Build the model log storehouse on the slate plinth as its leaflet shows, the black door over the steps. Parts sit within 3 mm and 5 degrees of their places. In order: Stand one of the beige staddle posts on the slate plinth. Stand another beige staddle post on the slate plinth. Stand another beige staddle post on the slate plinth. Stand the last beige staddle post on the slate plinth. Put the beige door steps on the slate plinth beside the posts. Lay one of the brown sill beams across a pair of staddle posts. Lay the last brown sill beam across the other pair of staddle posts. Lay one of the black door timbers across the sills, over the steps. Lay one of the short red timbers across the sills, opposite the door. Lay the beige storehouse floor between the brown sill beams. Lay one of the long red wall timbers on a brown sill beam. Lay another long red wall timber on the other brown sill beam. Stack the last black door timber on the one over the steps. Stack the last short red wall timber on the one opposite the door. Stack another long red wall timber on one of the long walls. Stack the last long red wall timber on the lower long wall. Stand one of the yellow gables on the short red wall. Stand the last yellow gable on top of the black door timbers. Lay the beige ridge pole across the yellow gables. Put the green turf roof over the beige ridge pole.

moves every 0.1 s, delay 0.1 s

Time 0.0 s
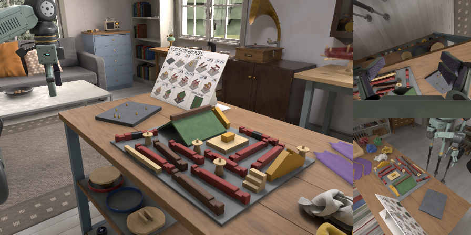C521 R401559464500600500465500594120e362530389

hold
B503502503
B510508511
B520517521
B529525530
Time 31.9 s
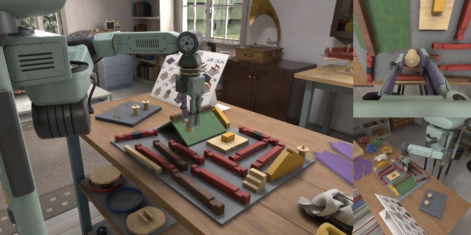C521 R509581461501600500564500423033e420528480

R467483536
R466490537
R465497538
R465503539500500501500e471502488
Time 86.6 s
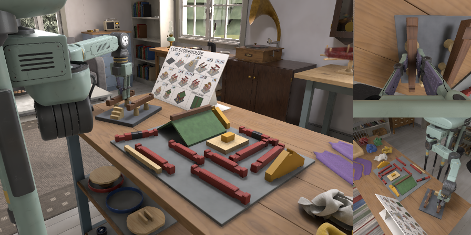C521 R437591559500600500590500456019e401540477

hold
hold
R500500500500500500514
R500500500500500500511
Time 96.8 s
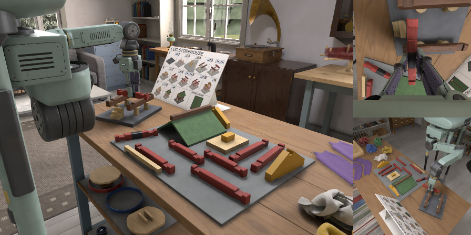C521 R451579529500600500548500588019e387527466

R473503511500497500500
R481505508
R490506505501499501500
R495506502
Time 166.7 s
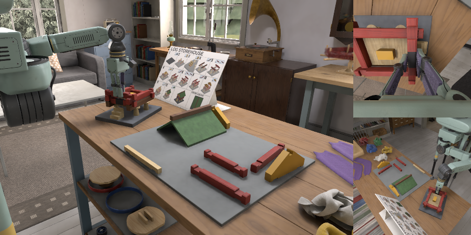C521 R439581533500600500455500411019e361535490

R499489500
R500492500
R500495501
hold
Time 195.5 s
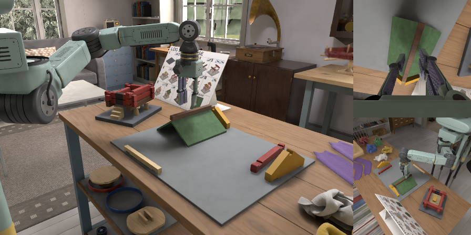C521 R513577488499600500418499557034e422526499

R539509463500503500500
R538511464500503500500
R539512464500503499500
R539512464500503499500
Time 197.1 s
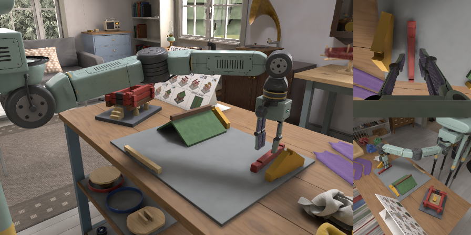C521 R569595436499600500427500568034e482538461

hold
R500501500
hold
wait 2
R500507500
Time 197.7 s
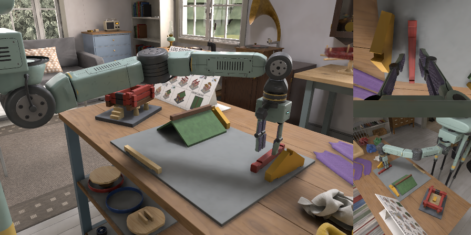C521 R569596436500600500427500568034e482539461

R500514500500501500500
R500516500
R500514500
R500510500
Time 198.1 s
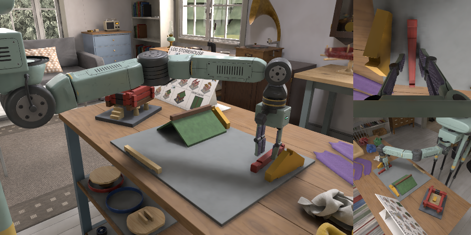C521 R569600436500600500428500569034e482541461

R500506500
R500503500
R500502500
R500501500500500500475
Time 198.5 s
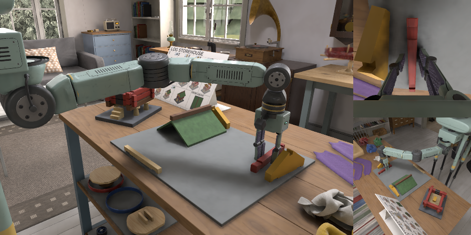C521 R569603436500600500428500569034e482543462

hold
hold
hold
hold
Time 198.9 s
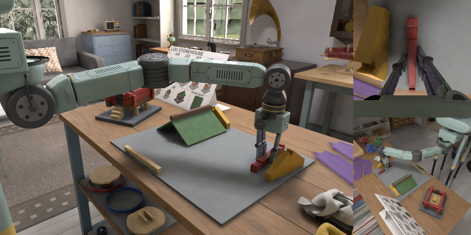C521 R569604436500600500428500569020e482543462

hold
hold
hold
R500498500
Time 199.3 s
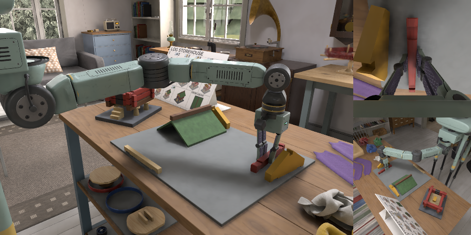C521 R569604436500600500428500569019e482543462

R500490500
R500481500
R500479500
R500480500
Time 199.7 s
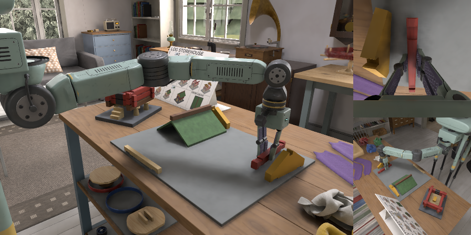C521 R569600436500600500428500569019e482541461

R500485500
R500490500
R500495500
R500498500
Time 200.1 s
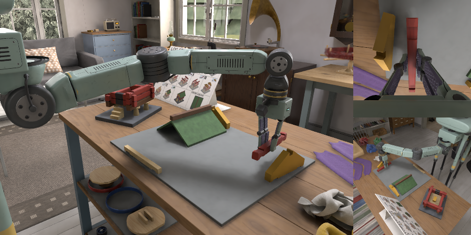C521 R569593436500600500428500569019e482538460

hold
hold
R493498506
R484495513501499500500
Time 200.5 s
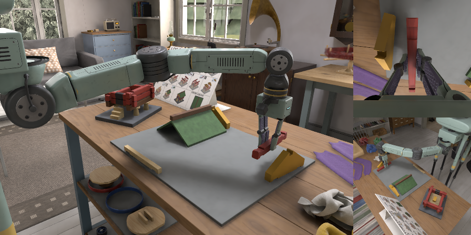C521 R569592436500600500428500569019e482537460

R475491522500498500500
R468490528499498500500
R462488533500497500500e464487537
R460487533500497501500e462486533
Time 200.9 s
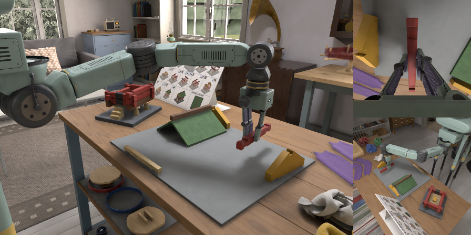C521 R557589447501600500426501567019e473534473

R461487533
R461488534499498501500
R461488533499497501500
R460487534500497501500
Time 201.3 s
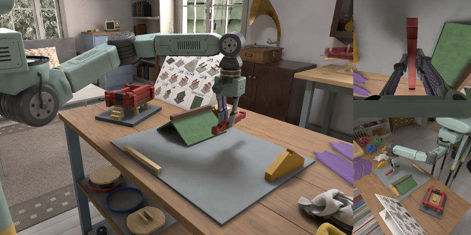C521 R539583461501600500423501564019e455529486

R461487534500498501500
R461488534500498501500
R460489535500497501500
R460491534500497501500
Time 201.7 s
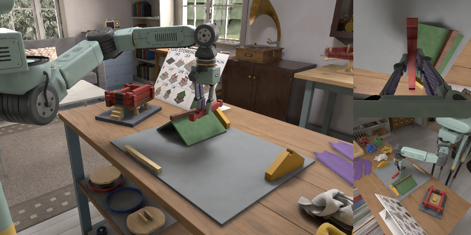C521 R522578476501600501421500561019e436526495

R460492534500497501500
R460493534
R460494535500498501500
R460495535500497500500
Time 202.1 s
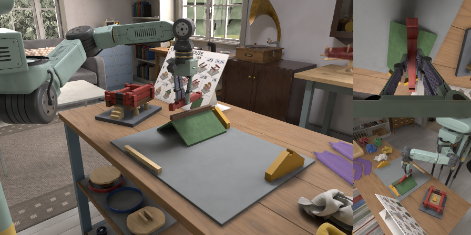C521 R504574491500600501419500558019e417525500

R460495534500497500500
R459495535500497501500
R460495535500498501500
R461495534500498500500
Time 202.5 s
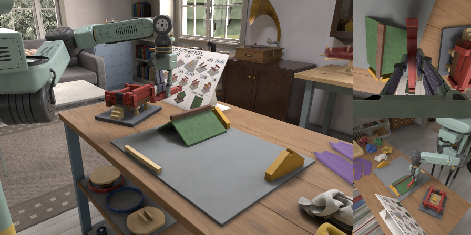C521 R486572506500600500416500555019e399526500

R460495534500497500500
R459495534500497501500e470498493
R459495534500498501500
R461495534500498500500
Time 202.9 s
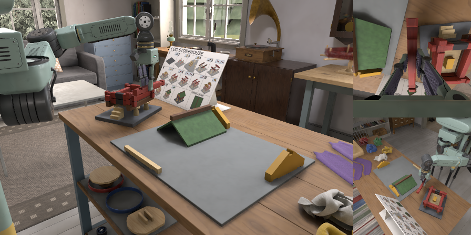C521 R468570522500600500414500551019e384527498

R461495534501497500500
R460496534501497501500
R461498533500497501500
R461501533
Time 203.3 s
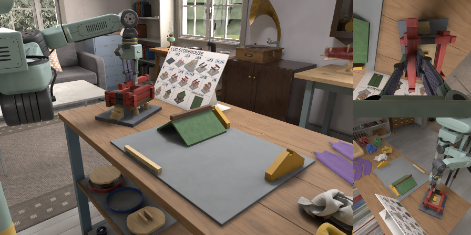C521 R450568537500600500412500548019e374528495

R466503530501498500500
R471504525501498500500
R479505518
R486506512501499501500
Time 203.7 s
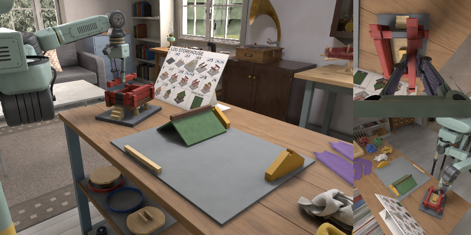C521 R436569549501600500411501545019e368530493

R492507507
R497506503
R499504501
R500502500
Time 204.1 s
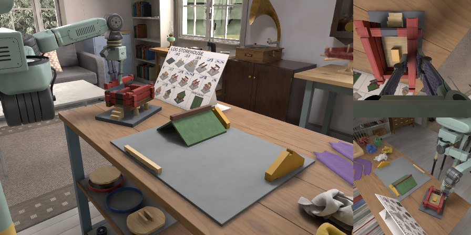C521 R433572552500600501411499545019e367531493

hold
hold
hold
R501505500
R501510501
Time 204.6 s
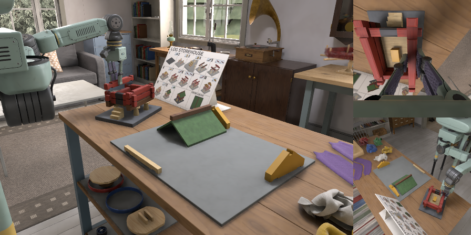C521 R433573552500600501411499545019e367532493

R501512501499500499500
R500511500
R500508500
R500505500
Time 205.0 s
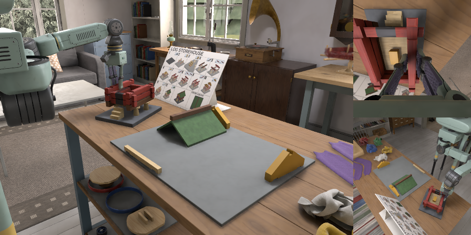C521 R433578552501600500411501545019e366534493

R500503500
R500502500
hold
hold
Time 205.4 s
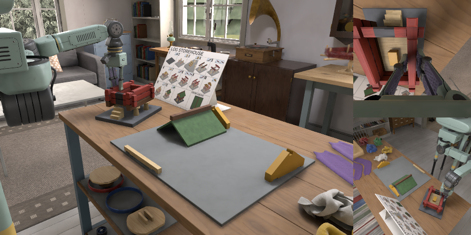C521 R433579552501600500411501545019e366535493

hold
R500500499500500500514
R500499499500500500511
R500499500
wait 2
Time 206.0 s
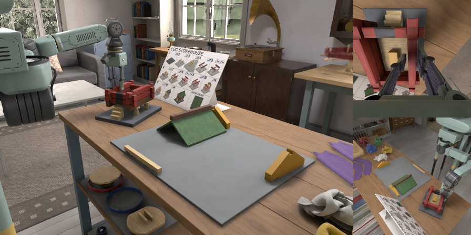C521 R433579552501600500411501545030e366535493

hold
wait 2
R500491500
R501481499500498500497
R508477497500490500507
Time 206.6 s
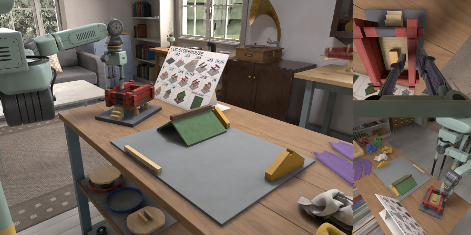C521 R433576552501600500410501545030e366534493

R516480496500481500500
R523488493500474501500
R526496492500469501500
R528500491500466500500
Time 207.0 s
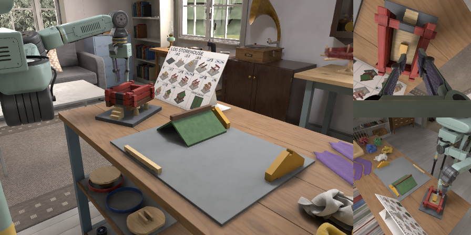C521 R441569549500600500401500514027e371529494

R528500492500466500500
R528500492500467500500
R528500491500467499500
R527500491500467499500
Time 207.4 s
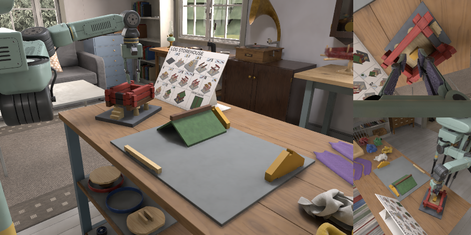C521 R453569546500600500407500464027e379526496

R527499492500466500500
R528500492500467500500
R528501491500467500500
R528501491500466500500
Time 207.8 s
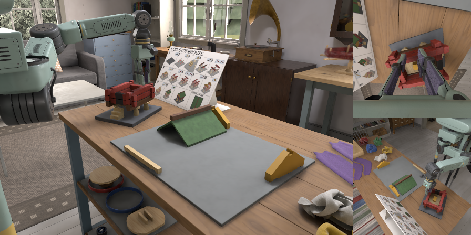C521 R466569542500600500436500423027e387523497

R528501491500467500500
R527502492500467499500
R527502492501467499500
R528502491501466500500e522491498
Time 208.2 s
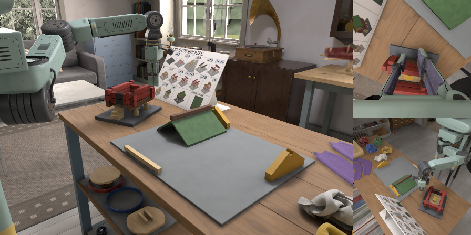C521 R478570538500600500482500402027e396521498

R528503491500466500500e524492498
R527503492500467500500e522502501
R528503491500467499500e522507503
R527503491500467499500e521504501
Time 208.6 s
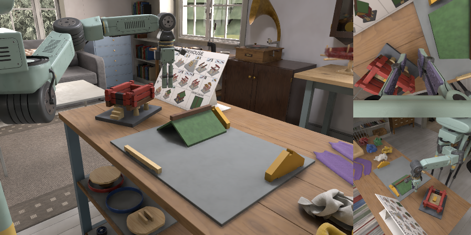C521 R490571534500600500533500406027e407519498

R527503491500467500500
R528503492500467500500
R528503492500467500500
R527503491500467500500
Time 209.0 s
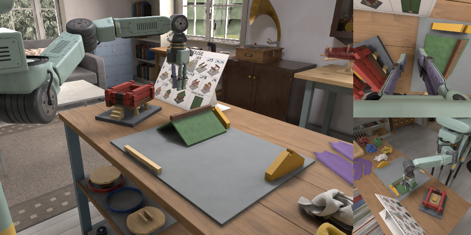C521 R503572530500600500575500434027e418520497

R527503491501467500500
R527503492501467500500
R527502492500468499500
R528503491500467499500
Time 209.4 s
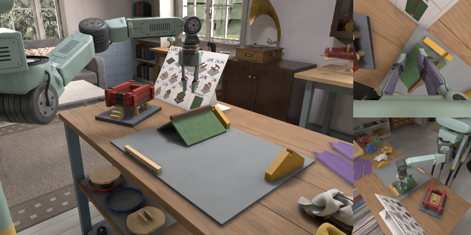C521 R514574527500600500598500478027e429519495

R528503491500466500500
R527503492500467500500
R527503492501468500500
R525502492501471500500
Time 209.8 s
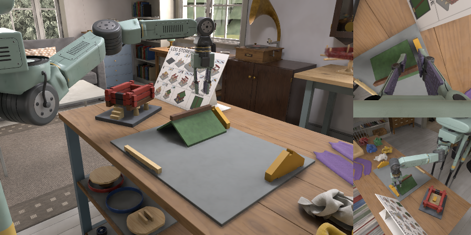C521 R527575523500600499596500528027e441521491

R520502494500476500500
R515504495500482499500
R510506497501488499500
R506506498501493500500
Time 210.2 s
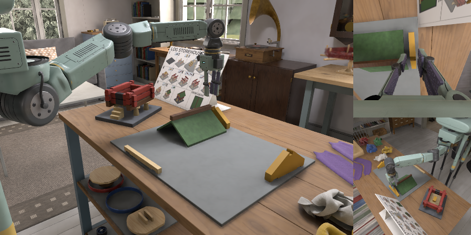C521 R535577520500600500581500558027e451523487

R503506499500497500500
R501504500
R499502500
R499501500500500500500
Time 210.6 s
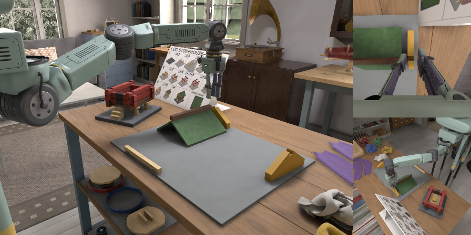C521 R536579520500600500579500562027e452524486

R500500500
hold
hold
R499507499500499500500
R498515497500498500500
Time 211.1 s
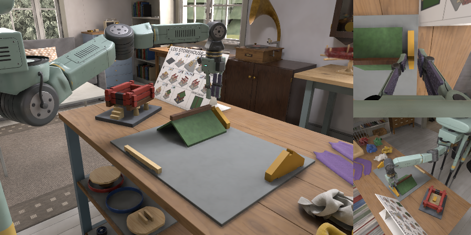C521 R536579520500600500578500562027e452524486

R499520498
R500521499
R500521500
R500520500
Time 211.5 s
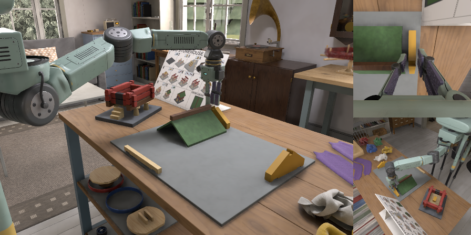C521 R535588519500600500577500563027e450526488

R500518500
R500516500
R500511501
R500506501
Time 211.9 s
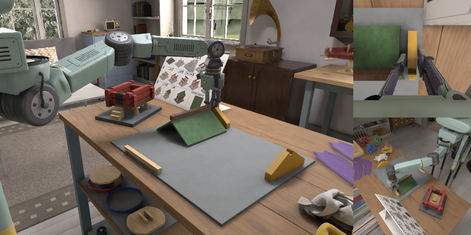C521 R535595519500600500577500563027e450530490

R500503500
R500502500
hold
R500500500500500500482
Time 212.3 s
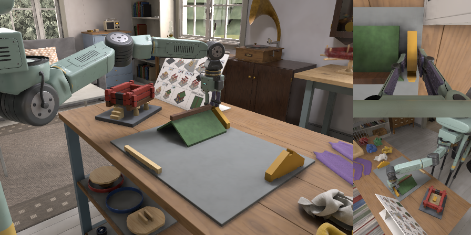C521 R536597519500600500577500563027e450530490

hold
hold
hold
hold
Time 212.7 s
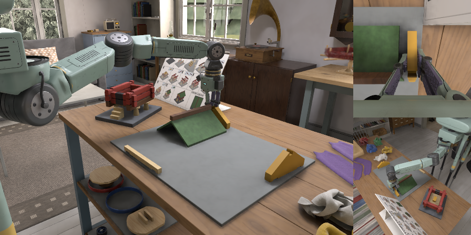C521 R536597519500600500577500563020e450530490

hold
hold
hold
R500499500
